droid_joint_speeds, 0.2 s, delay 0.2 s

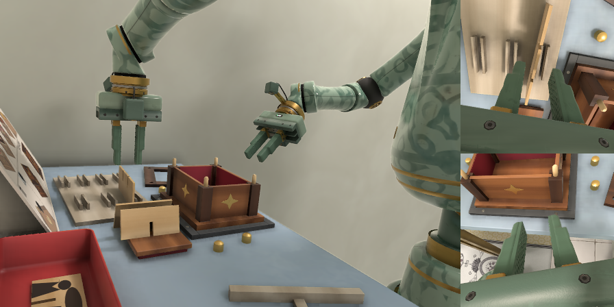R joints 52 27 -80 102 64 -41 6, 415 69 99, 20 76 -62, 97 -25 0, 26. L joints 82 32 -99 57 114 -84 18, 582 285 87, 0 -1 -100, -54 -84 1, 28. Torso joints 375. Base. Camera 100 756 231, 48 -86 -18, -86 -50 9

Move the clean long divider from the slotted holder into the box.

[0.00, 0.00, 0.00, 0.00, 0.00, 0.00, 0.00, 0.76, -0.05, -0.04, 0.01, -0.08, -0.02, 0.04, -0.05, 0.75, 0.000, 0.000, 0.000, 0.00]
